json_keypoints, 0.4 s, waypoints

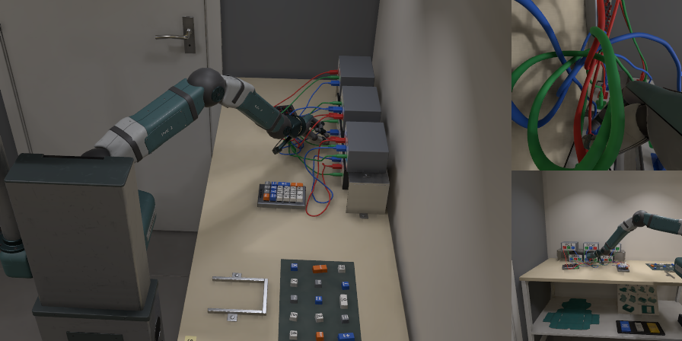R 633 -553 35, 10 -79 -61, 99 2 13, 3, tips 16 34 125, 16 60 126, 7 44 74. Base. Camera -1086 -428 1184, 80 5 -60, 6 -100 0
{"arm": {"points": [621.8, -458.3, 108.2, 622.2, -552.8, 33.5, 644.8, -552.4, 36.5], "thumb": [15.6, 34.0, 124.5], "index": [15.5, 59.9, 125.5], "middle": [6.6, 43.6, 74.4]}, "base": [0.0, 0.0, 0.000]}

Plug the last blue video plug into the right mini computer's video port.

{"arm": {"points": [620.9, -465.8, 108.2, 621.8, -560.4, 33.6, 641.6, -560.1, 36.2], "thumb": [15.7, 42.8, 122.3], "index": [16.9, 50.7, 123.3], "middle": [6.1, 43.6, 73.3]}}
